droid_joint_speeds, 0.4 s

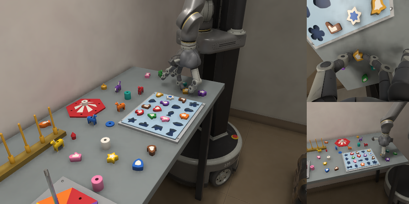R joints -68 25 -24 128 11 35 101, 346 293 828, 0 0 -100, 13 -99 0, 30, tips 0 -28 176, 30 125 157, 0 25 178, -30 124 157. Torso joints 705. Base. Camera 910 1042 1278, -41 -77 -49, -88 48 -2

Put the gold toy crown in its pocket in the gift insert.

[0.02, 0.01, 0.02, -0.04, -0.03, 0.03, -0.06, 0.93, 0.000, 0.004, -0.002, 0.000, -0.007, 0.006, 0.000, -0.008, -0.004, 0.000, -0.003, 0.004, 0.000, 0.000, 0.000, 0.000]
